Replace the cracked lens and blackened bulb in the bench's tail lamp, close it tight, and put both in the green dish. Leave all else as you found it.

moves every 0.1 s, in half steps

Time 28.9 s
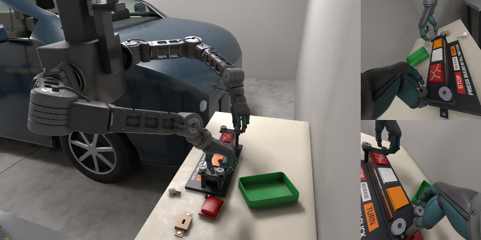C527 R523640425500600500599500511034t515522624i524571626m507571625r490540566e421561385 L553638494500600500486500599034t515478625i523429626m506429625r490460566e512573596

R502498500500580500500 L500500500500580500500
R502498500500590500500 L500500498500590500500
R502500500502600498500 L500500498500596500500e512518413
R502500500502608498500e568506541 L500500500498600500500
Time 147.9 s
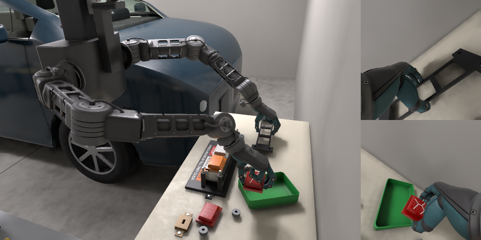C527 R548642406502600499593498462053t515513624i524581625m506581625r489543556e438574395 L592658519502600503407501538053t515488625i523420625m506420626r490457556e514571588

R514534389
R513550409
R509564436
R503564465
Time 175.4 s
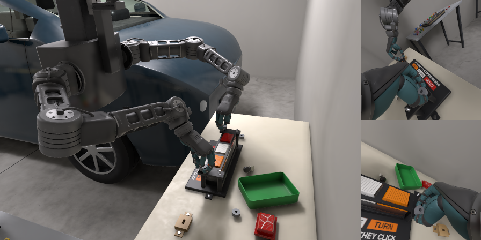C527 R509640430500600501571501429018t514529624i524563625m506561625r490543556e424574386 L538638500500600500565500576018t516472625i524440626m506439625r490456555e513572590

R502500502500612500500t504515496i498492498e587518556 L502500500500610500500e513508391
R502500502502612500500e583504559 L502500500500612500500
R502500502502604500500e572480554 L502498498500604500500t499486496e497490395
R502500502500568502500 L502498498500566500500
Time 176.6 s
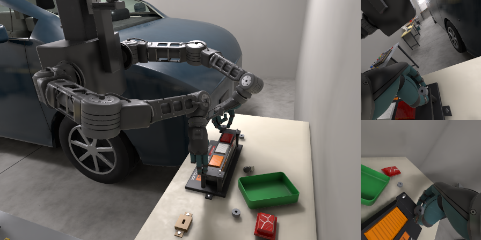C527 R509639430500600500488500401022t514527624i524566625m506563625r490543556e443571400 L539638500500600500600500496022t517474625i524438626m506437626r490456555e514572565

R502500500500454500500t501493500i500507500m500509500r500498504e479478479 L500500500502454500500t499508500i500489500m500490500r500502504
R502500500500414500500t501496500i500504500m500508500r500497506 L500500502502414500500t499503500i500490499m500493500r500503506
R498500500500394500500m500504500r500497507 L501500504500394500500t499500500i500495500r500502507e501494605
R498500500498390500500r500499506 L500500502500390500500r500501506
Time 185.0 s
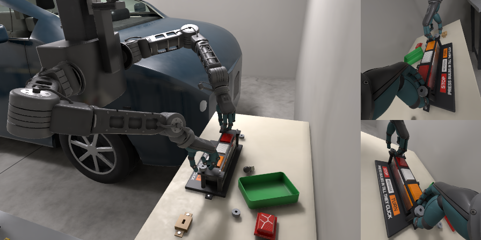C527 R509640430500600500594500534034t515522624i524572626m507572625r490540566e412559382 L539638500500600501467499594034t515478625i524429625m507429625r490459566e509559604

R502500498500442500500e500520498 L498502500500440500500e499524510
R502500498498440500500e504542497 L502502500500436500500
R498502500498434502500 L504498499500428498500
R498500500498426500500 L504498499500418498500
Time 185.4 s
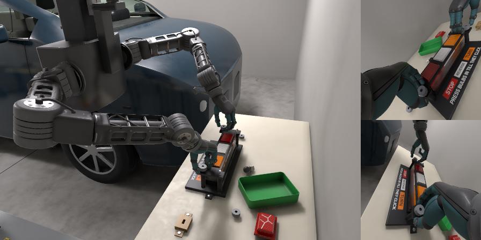C527 R509640430499600500570501571034t515522624i524572626m507572625r490540566e413565382 L539638500500600501427500569034t515478625i524429625m507429625r490459566e509563604

R500500500500418500500 L502500498500408500500
R500502500500408500500 L500500498500400500500e521508434
R500502502500400500500e576522534 L500498500500394498500
R502500502498394500500 L502498500502390498500
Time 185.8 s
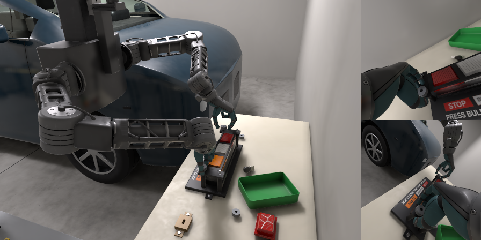C527 R509640430500600500511500599034t515522624i524572626m507572625r490540566e423572386 L539638500500600500400500503034t515478625i524429625m507429625r490459566e513565591

R502498502498390500500 L500500500502388500500e514504399
R498502500498388502500e588508562 L500502500502388500500
R498502502498388502500e585492569 L500500500502388500500
R500500500498406500500 L498500498500406500500e497504424
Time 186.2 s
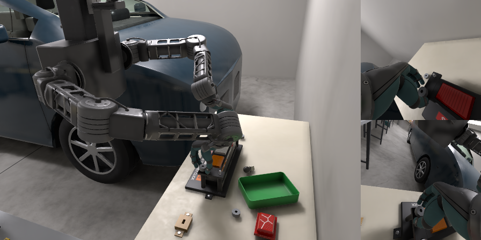C527 R509640430500600501437499578034t515522624i524572626m507572625r490540566e441573398 L539638500500600500427500431034t515478625i524429625m507429625r490459566e515567572

R500502498496446501500 L498502500500446500500
R498500498 L498498500
hold
hold
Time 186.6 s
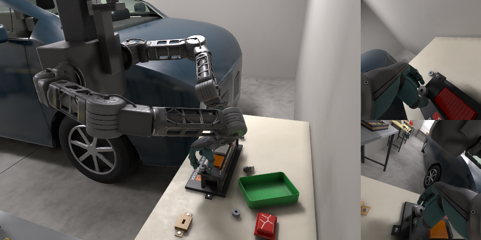C527 R509640430500600500426500568034t515522624i524572626m507572625r490540566e445573402 L539638500500600500438500421034t515478625i524429625m507429625r490459566e515567566

Rt500504501i500494500m500496501 L502500500t500494500i500504500m500505500
L502500500500502502500
Rt500504500i500494500m500495500 L500500500t500494500i500504500m500506500
Rt500506500i500494500m500494500 L500500500500500500500t500495500i500504500m500506500
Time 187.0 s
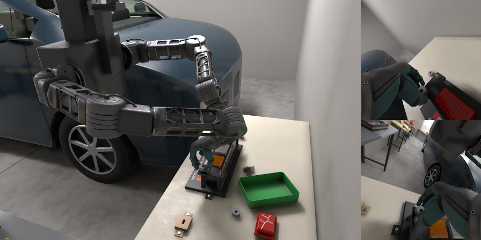C527 R509640430500600500427500568025t515526625i524565626m507567626r490540566e445573402 L539638500499600500438500422024t515472625i524433625m507434626r490459566e515567566

Rt500506500i500494500m500494500 Lt500498500i500504501m500506500
Rt500501500i500494500m500494500 Lt500500499i500504500m500500499
Rt500504499i499497499m500498499 Li500505500
R500502500500506500500t501510497i499496498m499496498r500500499e498492498 L500500500500506500500i500507499
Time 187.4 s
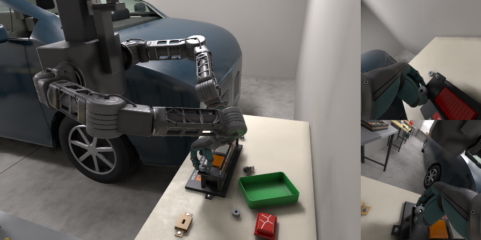C527 R509640430500600500427500568020t515527625i524562626m507563626r490540566e445573402 L539638500500600500438500422022t515473624i524437626m507435625r490459566e515567566

R502502498500544500500t501516495i498494497m499495497r500500497e472496476 L500500500500544500500t500494499i499502499m500505499
R502500498500584498500t502517495i499493497m499493497 L500500500500584500500t500490498i499503499m499506499r500500497
R500500498502606498500t501514496i498492498r500500497e424500436 L498502500500606500500t500491498i499501499m499504499e499476579
R500500500502610498500m500492497r500500497 L498502502500610500500t499491498i499503499m500504499r500500497
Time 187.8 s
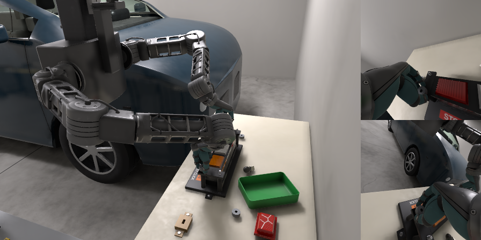C527 R509640430500600499476501597018t515530624i524562625m506564625r490540562e436572394 L539638499500600500405500469019t516471624i524438625m506437625r490459563e515563576

R502500498502612498500e411484444 L500502502500610502500t499490498i499504499m500505499r500500497e489482594
R502498498502610498500i499491497r500500497 L500502502500610502500t499489497i499505498m500505498
R506498497502604498500 L500502502500608500500t499488497i499506498m500506498r500500497e480490588
R510498497501596496500t505512497i497493498r500501497e440468476 L503502504498602500500t498487496i499507498m500508497r500500497
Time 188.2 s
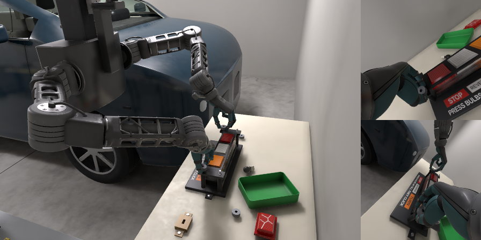C527 R507640431498600500548501588016t512531624i526558625m506566625r490540559e419568384 L538638499500600501411500545018t517470624i524437625m506436625r490459560e512560595

R511498492499586496500e460462486 L502500502498592502500
R515496490499578496500t506513497i497498499m500491498r500501498e475458493 L502502502498584502500r500499497
R513496490501570496500t500512497i498498499r500501499e488458500 L504502501500574502500
R507498491499562496500t495513496i499495498m499493498r500501499e492468501 L502502502500566502500
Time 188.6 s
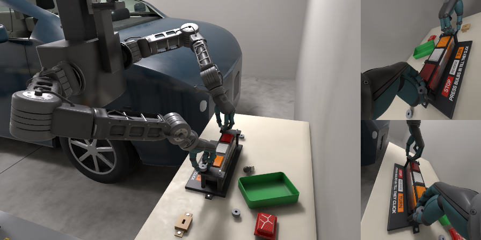C527 R508640431499600501586500551016t520531624i524559625m507565625r490542557e413560382 L538638500500600501450499586018t516469624i524437625m506436625r490458557e509557603

R505498491500560498500e498480502 L502502502500560500500r500499499
R505498491500560500500t493512496r500501499 L504502499498558500500e501530508
R505498489498564500500 L504502499498560502500
R505498489498572498500 L502500500500566502500
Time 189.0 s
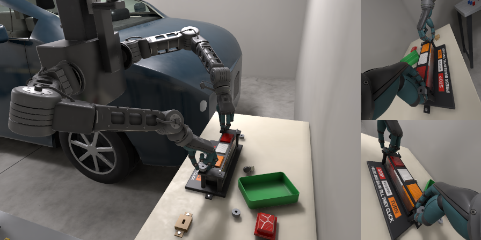C527 R508640432499600501599501511016t517531624i524559625m506566626r490543556e413558382 L539638500500600500490500600018t516470624i524438625m506436625r490458556e509562604

R505498489498582498500 L502500498500572502500
R504498487500590500500e543508516 L502500498500580502500
R502498488500598500500e560504526 L502500498498588502500
R500498488498606500500t495512496i499496499m500491497e574504534 L502500498498598502500
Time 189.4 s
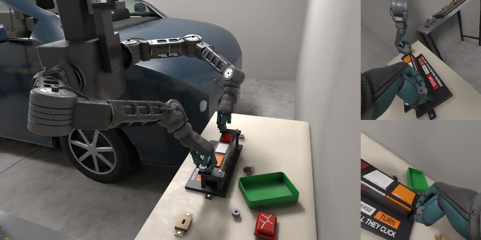C527 R509640432500600502586501449016t516531624i524558625m506566626r490543556e421560385 L539638500500600500547500588018t516470624i524438625m506436625r490458556e511570597

R498500488498612500500e583508545 L502500498498604502500
R497500490498614502500e582512549 L501500496500608500500
R495500491498614502500e578522553 L499500496500610500500t497488497m500509497r500499500
R493500493498614502500e570526553 L499500496500612502500e502498387
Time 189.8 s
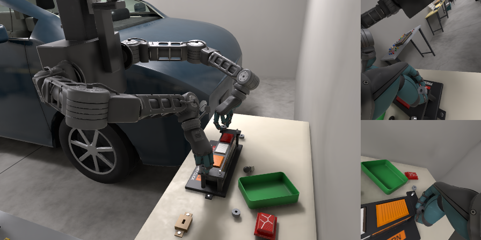C527 R510640431501600501524500403016t515531624i524558625m507566626r490543556e437563395 L539638500500600500595500530018t516470624i524438625m507436625r490457556e515574578

R491502495500596502500e555524547 L499500496500596502500
R490502497501556504500 L499500496502554500500
L497500496502518500500
hold
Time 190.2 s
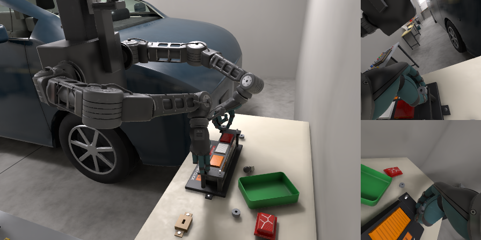C527 R510640430501600500489500401016t515531624i524558625m507566626r490543556e444566401 L539638500500600500600500496018t515470624i524438625m507436626r490457556e514573565

hold
Rt497507498i499498499m499494498 L497500496500500500500t499493498i499504499m499506498
R490500499500502502500t499501500i500499500m500499500 Lt500499500i500501500m500501500
Rt500498500i500502500m500502500 Lt500502500i500498500m500498500
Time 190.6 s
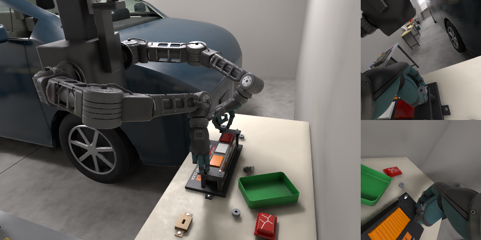C527 R510640430501600500489500401018t515530625i525560625m507567626r490543556e445566401 L539638500500600500600500496020t516471624i524437626m507435626r490457556e514573565

R492502499500492502500t500496500i500503500m500504500 L497500496500492500500t500504500i500496500m500496500
R494502499498454502500t500493500i500510500m500508500r500499502 L498502498500454500500t499507500i500492500m500493500r500501501
R496500499498414500500t500493500i500511500m500505500r500499505 L498502500500414500500t499507500i500492500m500494500r500502505e504496582
R498500500498394500500t500496500i499510500m500501500r500497506 L498500502500394500500t499504500i500496500m500497500r500503507
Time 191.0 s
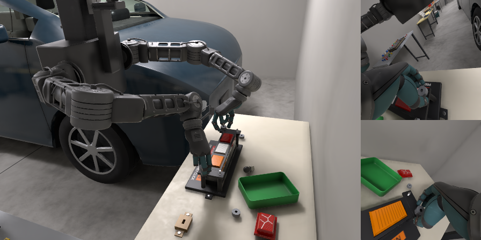C527 R509640430500600500529500404034t515523624i525570625m507573626r490542559e440564397 L539639500501600500594499535035t515478624i524429626m507428626r490458559e515573573

R500498500498390500500i499504500m500498499r500498506e426476448 L500498500500390500500t500501500r500502507
R500498498498390500500i499500500r500499505 L500498500500390500500r500501505
R500498500500390500500r500500504e415488454 L500498500500392500500e479476596
R498500500500396500500i500499500 L498500500498400502500
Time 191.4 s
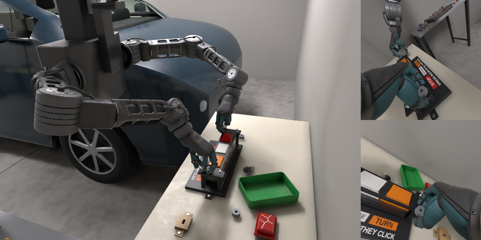C527 R509640430499600500588500453034t515522624i524572625m507571625r490540565e424560386 L539638500501600501543499590035t515478624i524429626m507428626r490460565e512570594

R500500498500402500500 L500500500498408500500r500500501
R501500496500412500500e451490483 L500500500498420500500e487458538
R501498496500420500500 L500498500500428500500
R502500498500430500500 L502498500500434500500
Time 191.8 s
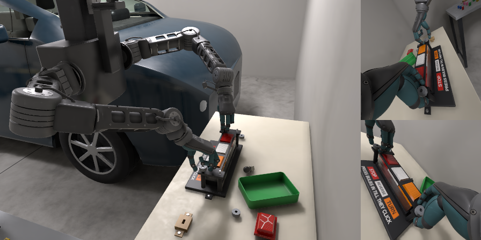C527 R508640430499600500599501513034t515522624i524572625m507571625r490540566e413558382 L539638500500600501488499599035t515478624i524429626m507428626r490460566e509562603

R502502498500438500500 L500500500500438500500
R502500498498442500500 L498502500500440500500e497474496
R502498498498442500500e497522496 L500500500500440500500
R502500500500442500500e495552493 L502500500500438500500
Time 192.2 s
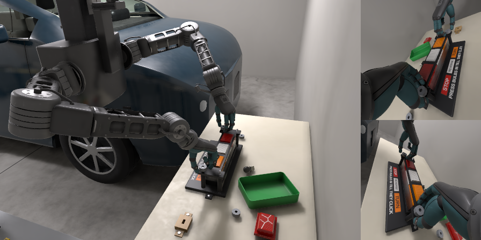C527 R509640430500600500585501552034t515522624i524572625m507571625r490540566e412559382 L539638500500600500448499585035t515478624i524429626m507428626r490460566e509556603

R498504498500436502500 L502498500500430500500
R498502500498426500500 L502500500500420498500
R500502500498418500500 L502500500500410498500
R500502502500410500500 L500500500500400498500e519508435
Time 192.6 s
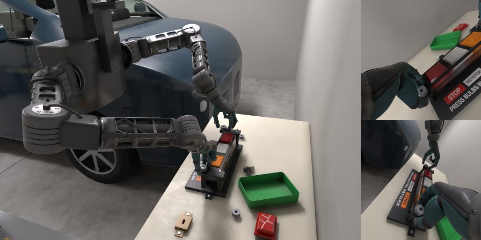C527 R509640430499600500547501588034t515522624i524572625m507571625r490540566e416569383 L539639500500600500409500542035t515478624i524429626m507428626r490460566e511558598

R500502502500402502500 L500498498500394500500
R500500502498394500500m499501500 L502498498500390500500e517504407
R500500500498390500500 L500500500500390500500
R500502500498388500500e592504562 L500500500502388500500
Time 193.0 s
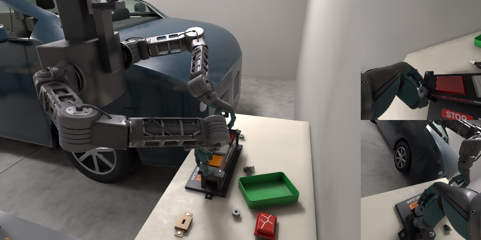C527 R509640430500600501473500596034t515522624i524572625m506572625r490540566e432574391 L539638500500600499406500466035t515478624i524429626m507428626r490460566e514560580

R498502500498388502500e589488568 L498502500502388500500e503528407
R500498500498402500500 L498500498502402500500
R502498502498442500500 L498500498502442500500
Rt495502499
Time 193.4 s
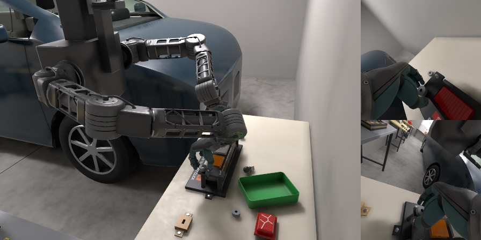C527 R508640429499600501427499568036t521520625i524572625m506572625r490540566e445573402 L539638499500600500438500421035t515478624i524429626m507428626r490460566e515565565

Rt492503499 L501500504
Rt491504499
Rt492506500i500495500m500496501 Lt500495500i500506500m500506500
Rt494505500m500496500
